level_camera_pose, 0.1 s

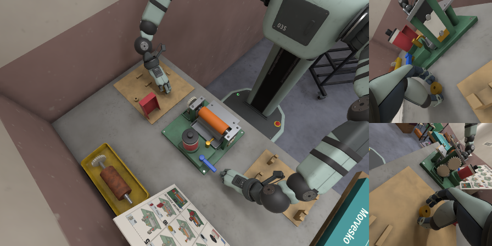R -123 688 507, -1 100 0, 56 1 -83, 36, tips 12 15 105, 19 64 106, 5 63 105, -8 34 55. L 138 697 95, -1 100 1, 81 1 -59, 36, tips 12 -15 104, 20 -64 105, 6 -63 105, -8 -34 55. Base. Camera 715, -4 90 43, 100 5 0
R469672377499600500556501417036t500500500i500500500m500500500r500500500 L534674274499600501581501441036t500500500i500500500m500500500r500500500 B500500500

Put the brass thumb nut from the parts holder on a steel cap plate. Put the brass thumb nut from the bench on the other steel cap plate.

R469673377499600500556501417036 L535676274499600501581501441036
